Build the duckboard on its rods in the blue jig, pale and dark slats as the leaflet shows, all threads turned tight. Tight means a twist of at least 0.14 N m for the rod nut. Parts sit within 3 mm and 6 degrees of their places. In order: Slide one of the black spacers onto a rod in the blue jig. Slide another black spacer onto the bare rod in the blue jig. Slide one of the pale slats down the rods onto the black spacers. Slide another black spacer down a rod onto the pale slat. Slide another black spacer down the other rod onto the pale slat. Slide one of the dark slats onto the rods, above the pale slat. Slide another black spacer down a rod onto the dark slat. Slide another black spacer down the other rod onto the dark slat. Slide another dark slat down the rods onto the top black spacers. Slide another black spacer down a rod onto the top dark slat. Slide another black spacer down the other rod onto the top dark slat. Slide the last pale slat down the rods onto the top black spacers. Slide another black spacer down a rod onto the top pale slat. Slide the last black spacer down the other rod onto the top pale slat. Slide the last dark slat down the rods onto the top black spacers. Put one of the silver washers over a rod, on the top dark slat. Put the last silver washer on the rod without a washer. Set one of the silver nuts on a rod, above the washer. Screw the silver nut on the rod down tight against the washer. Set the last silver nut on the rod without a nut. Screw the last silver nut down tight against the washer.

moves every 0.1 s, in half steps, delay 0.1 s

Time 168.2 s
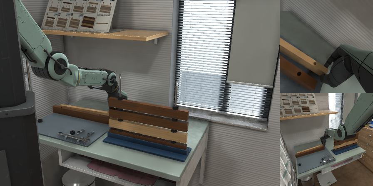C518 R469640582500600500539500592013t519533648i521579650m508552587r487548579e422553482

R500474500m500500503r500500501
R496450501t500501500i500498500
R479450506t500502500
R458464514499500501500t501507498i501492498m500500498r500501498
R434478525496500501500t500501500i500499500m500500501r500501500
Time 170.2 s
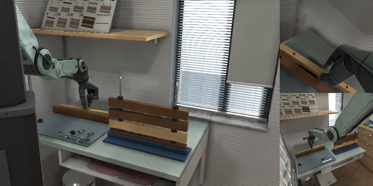C518 R429635597497600493539507592010t520536649i521577650m508552590r487549580e405552490

R500524500t500506500i500496500
R500522500t500506500i500496500
R500514500t499501499i500495500
R500504500t501507497i501494498m500500499r500500499
Rt501514495i502488496m500500496r500500496
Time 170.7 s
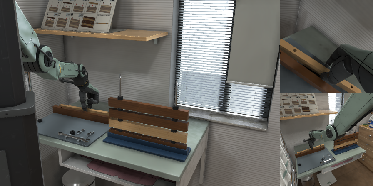C518 R429640597497600494539507592006t519538649i521574650m508552589r487549580e406550493

Rt502520494i503484494
R500494500m500500496r500500496
R500466500m500500496r500500497
R500432500t501517495i502483494m500500496r500500497
R502418490500498500500m500500496r500500497
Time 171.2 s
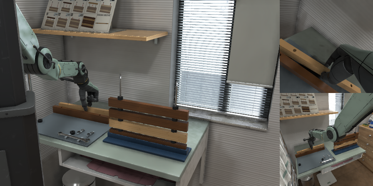C518 R429633597497600494539507592003t519541648i521574650m508553583r487549574e405553490

R504414480t502517495m500500496r500501497
R507422466500496500500
R512430454499494501500m500500497r500501497
R514434441499494501500m500501497r500501497
R516426434497494500500
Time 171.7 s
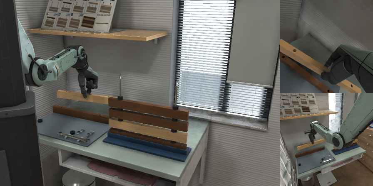C518 R431612587498600495535506593004t519541648i521574650m508553578r487550569e404561477

R517422427497494500500
R523420427499494501500m500500499r499501499
R527422429499494501500
R537422431497494500500
R547426433
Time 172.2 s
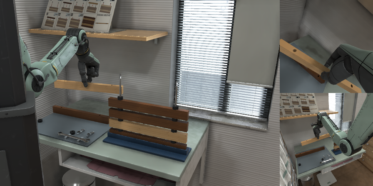C518 R437593569498600495530505595004t519541649i521574650m508554576r486551567e405565467

R555430436
R564434439
R573438444497502503500
R581444450497506503500
R587448456497506500500
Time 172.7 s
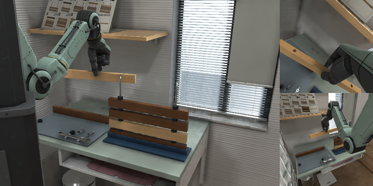C518 R456574551497600494531506595004t519541649i521574650m508554576r486551567e414564465

R591450457499506499500
R592452459499508499500
R592454459497508500500
R592454459499508501500
R592456459500508500500
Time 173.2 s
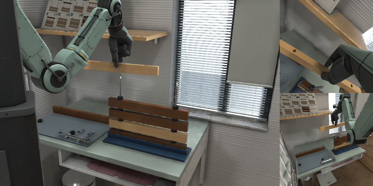C518 R481561539497600494538507592004t519541649i521574650m508554576r486551567e430558467

R591462457499508499500
R590474453499508499500
R583500446499508499500
R572522442500506500500
R552526453501504499500
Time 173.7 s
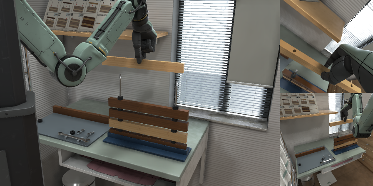C518 R504558525496600494544507590004t519541649i521574650m508554576r486551567e442553463

R533520467500504497500
R513510485
hold
hold
R500498500
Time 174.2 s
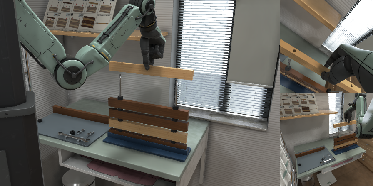C518 R509561521497600494545507589004t519541649i521574650m508554576r486551567e442554460

R500498497
R496498493503500500500
R492500488504500499500
R491500487506500497500
R492500486506500497500
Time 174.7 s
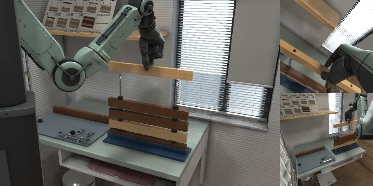C518 R508562519498600496545505589004t519541649i521574650m508554576r486551567e441555459

R493500487504500499500
R495502491503500500500t504517494
hold
hold
R500502500499502499500
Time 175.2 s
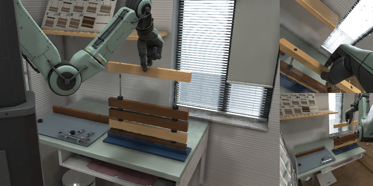C518 R507562517499600499545501589004t521541648i521574650m508554576r486551567e439557456

R499506499
R497510500
R500510500
R500512500t501517495
R500512500
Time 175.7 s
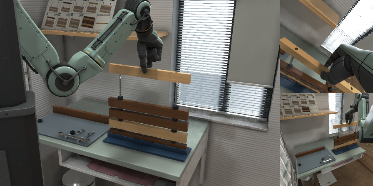C518 R507564517500600499546501589004t521541648i521574650m508554576r486551567e438558456

R499512499
hold
hold
R500498500
R500488500
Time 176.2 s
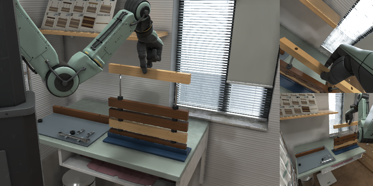C518 R507564517500600499546501589004t521540649i521573649m508554576r486551567e437558456

R500488500
hold
hold
hold
R500498500501500499500
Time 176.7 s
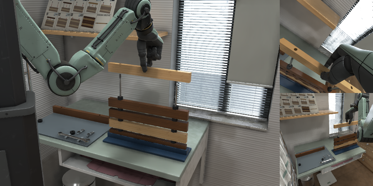C518 R507562517499600499546502589004t520540649i521573649m508554576r486551567e438558456

hold
R500498500501500499500
R500498500501500499500
R499500499501500499500
R499500499501500499500
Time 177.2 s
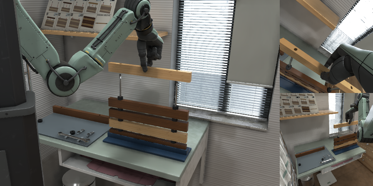C518 R507562517501600500546500589004t520540649i521573649m508554576r486551567e438558456

hold
R500498500
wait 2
R499500501500496500500
R499502501500494500500
R500508500500496500500
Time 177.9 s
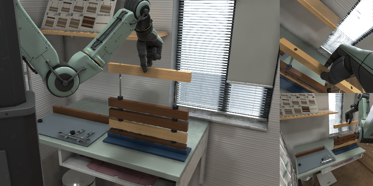C518 R507563517501600500545499590004t520540649i521573649m508554576r486551567e438558455

R501512499
R500512500
R500508500
R499504499
hold
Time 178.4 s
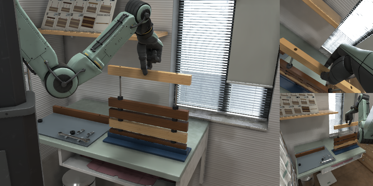C518 R507566517501600500544499590004t520540649i521573649m508554576r486551567e437559455

hold
R500498500
R500502500
R500520500
R499544499t501518494
R499572499
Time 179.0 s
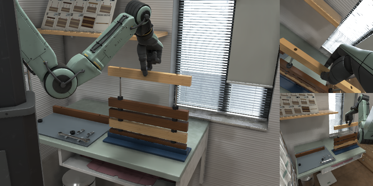C518 R507568517501600500544499590004t520540649i521573649m508554576r486551567e436560454

R500590500
R500580500
R499558499t500514496i502488496
R499532499t500505499i501496499
R500512500t500499500i500501500
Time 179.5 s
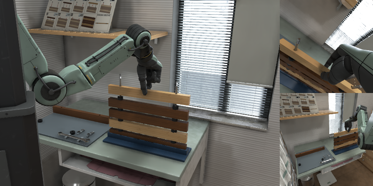C518 R507588517500600500543500590004t520540649i521573650m508554576r486551567e428564450

R500500500499498499500
Rt500499500
R499500501500500500500i500501500
Rt500497500i499503500
Rt500491500i499507500m500499503r500499503
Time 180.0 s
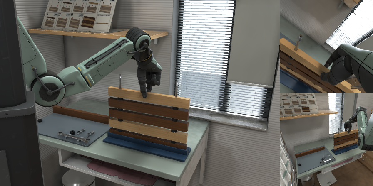C518 R507589517501600500543500590009t520537649i521576650m508554576r486551567e428564450

Ri499507500m500500505r500499506
Rm500497507r501499506
Ri500501500m500499508r501499507
R500492500t500500499m500501505r500499506
R499466499m500502504r500499505
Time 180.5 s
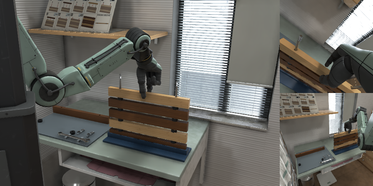C518 R507589517501600500543500590019t520529649i520583650m508552585r487549577e428564450

R490446495m500500503r500499503
R471454492m499500503
R445470488500500503500
R420486481m500500502
R403494477501498504500m500500501
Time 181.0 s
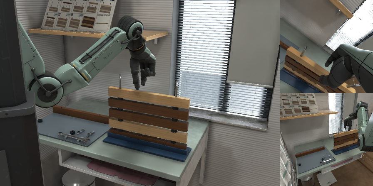C518 R498579515501600500543499590019t520529648i520583650m508552589r487548580e426565450

R395500480
R394508488501498507500
R398520501502496511500
R405528514504494513500
R412538529505494514500
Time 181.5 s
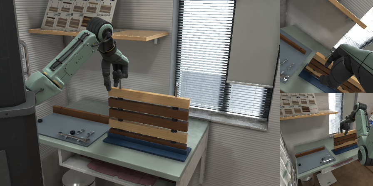C518 R467582513494600503541500591019t520529648i520583650m508552589r487548580e404571440

R416546539505494517500
R422552545505494517500
R423552549508494517500
R424552551508494517500
R423554549506494516500
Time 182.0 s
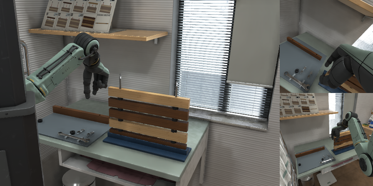C518 R445595526479598507535501594019t520529648i520583650m508552589r487548580e396572435

R423554549508494514500
R424552551508494514500
R423550552505496512500
R423550552505498509500
R423550552505498509500
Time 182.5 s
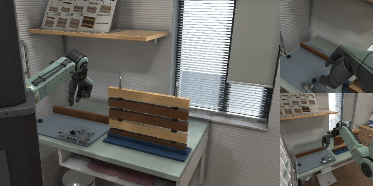C518 R425608539468594509531501595019t520529648i520583650m508552589r487548580e393572433

R421548553504498507500
R421548553
R421548553504500502500
R420546555
R421544556
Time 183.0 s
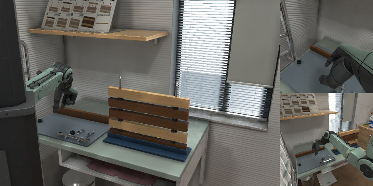C518 R401623556465593510529500596019t520529648i520583650m508552589r487548580e394572436

R421544556
R421546556501502499500
R421544556
R427540551
R442532540501500499500
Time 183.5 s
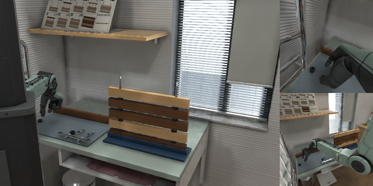C518 R380635571465593511530500595019t520529648i520583650m508552589r487548580e393571449

R461520528
R482508513
hold
hold
hold
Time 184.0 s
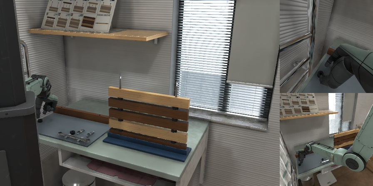C518 R375638574466593511530500595019t520529648i520583650m508552589r487548580e392570453

R490516504
R483530508
R486526505
R494518503500502500500i500499500
R500516500t500504500i500496500
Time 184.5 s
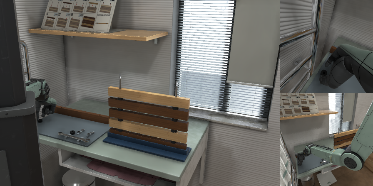C518 R372643575466593511530500595019t520529648i520583650m508552589r487548580e391569456

R500514500500500500500t500507500i501492500
R500508500t500510500i501490500
Rt500501500i500498499
Rt500505499i500495499m500500498r500500498
Rt500508498i501492498m500500496r500500496
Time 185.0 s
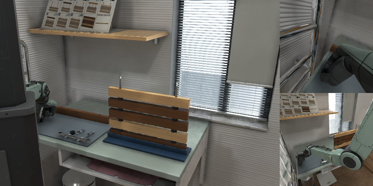C518 R372645575466593511530500595009t520535648i521576650m508552589r487548580e391569457

hold
Rm500500496r500500496
R501496499t500503499i500498499m500500496r500500497
R503468497m500500496r500500497
R509436495m500500496r500501497
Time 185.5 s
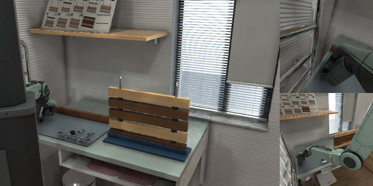C518 R372642575466593511530500595008t520536648i521574650m508553582r487548573e391569455

R528420483500502500500i500496499
R548420470500504500500t500505499i501495499r500501498
R560424462499506501500t500506499i501494499m500501498r500501498
R565426459499506501500t500507499i501494499m500501497r500501498
R567426458499504499500t501508498i501493498r500501498
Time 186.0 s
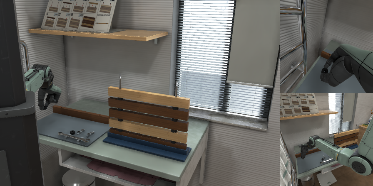C518 R385621567466593513535499594008t520537648i521574650m508554578r487550570e393572444

R567426458499506499500t501509498i501492498m500500498r500501498
R567426458497506500500
R566428456497506500500i501491498
R566426456500508500500
R566426456500508500500
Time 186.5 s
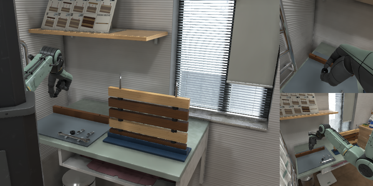C518 R403600555467593516541499591007t520537648i521574650m508554576r487551568e393572436

R564424457497508500500
R564424457497508500500
R564424457497508500500
R566426456497510500500
R571430456497512500500
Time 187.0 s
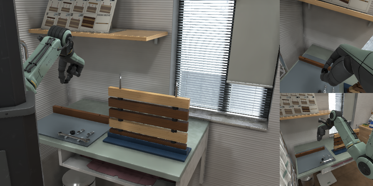C518 R419581544468593518548499588007t520537648i521574650m508553576r487551568e395572437

R578438458499514499500
R584448461499516499500
R588460463497518500500
R595472467497522500500
R599482472500524500500
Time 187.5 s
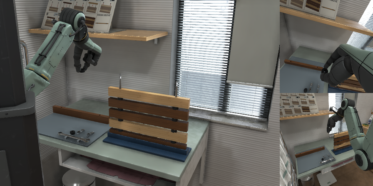C518 R441567532471593522561500579007t520537648i521574650m508553576r487551568e401571442

R603494473500524500500
R604500475499524499500
R600504476499524499500
R593504480499524499500
R573504485499520499500
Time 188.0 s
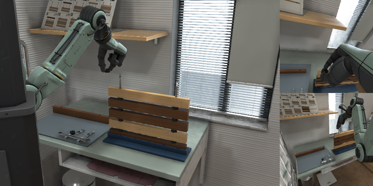C518 R471566525477593529579500562007t520537648i521574650m508553576r487551568e411569446

R550502489499512499500
R526502493499506499500
R507500499t500506499i501494498m500501499
Rt500503499i501497499m500500501r500500501
Rt500504499m500500502r500499502
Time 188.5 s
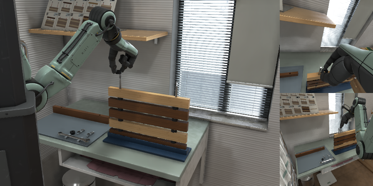C518 R478566523479593529582500557008t520536649i521574650m508554576r487551568e414569447

R500500503m500499503r500499503
R502502514i500496499m500499503
R504502529
R504504531
R505504526
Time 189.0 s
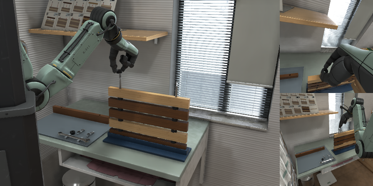C518 R479567527479593529582501557008t520536648i521574650m508553580r487550571e415568448

R504504516
R501506504
R499512499
R499520499
R500542500
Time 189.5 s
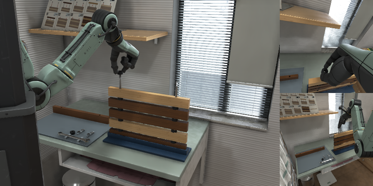C518 R479570530479593529582500557008t520536648i521574650m508553580r487550571e415568449

R500564500
R500564500501502499500m500500501r500500501
R499552499
R499532499t500501500i500499500m500501500r500500499
R500512500500500500500t500499500i500501500m500500499r500500499
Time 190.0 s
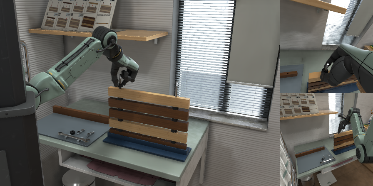C518 R479584530479593530582500557008t520536648i521574650m508552580r487550572e409570444

hold
Rt500499500i500501500
R500500500t500499500i500501500
Rt500497500i499503500
Rt500494500i499506500m500500503r500499503
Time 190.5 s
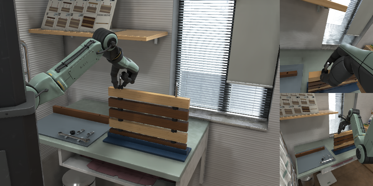C518 R479584530479593530582500557011t519534649i521576650m508553579r487550571e408570444

Rt500496500i499506500m500501504r500499506
Rm500501505r500499506
Rm500501504r500499505
R506496492r500499503
R521486470m500500503r500500502
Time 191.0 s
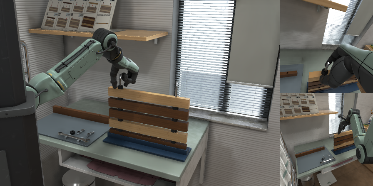C518 R479584530479593530582500557019t519530649i520583650m508553585r487548578e408570444

R528478453
R514478450m499500502r500500501
R486484453499500499500m499500502
R447494459
R418504470m500499502
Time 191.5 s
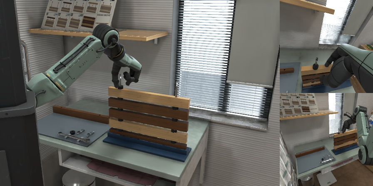C518 R478580517480593530582499557019t519530649i520583650m508553589r487548580e405571439

R410514479500500500500
R414528492
R425546509
R438560527
R446572542500498503500
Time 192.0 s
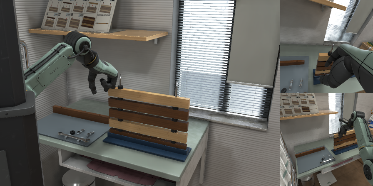C518 R456589517481594529582499557018t519530649i520583650m508552590r487548580e387572426

R450576546
R451578547501498504500
R450580546
R449580542
R446580536
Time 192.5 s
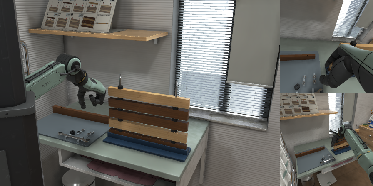C518 R442611530478593529582502558018t519530649i520583650m508552590r487548580e386572421

R442582531
R441582527
R442580523501502499500
R447572519
R457556515501502499500
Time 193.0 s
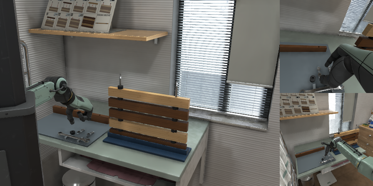C518 R427633537479593529582501557018t519530649i520583650m508552590r487548580e388572419

R473536509
R488516505
hold
R500500500
hold
R497506503
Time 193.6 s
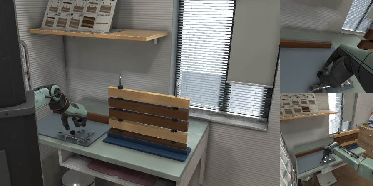C518 R423638539480593530582500557018t519530649i520583650m508552590r487548580e389572419

R492518512
R489526515
R494524511
R497520503t500502500i500497500
R500516500t500506500i500493500
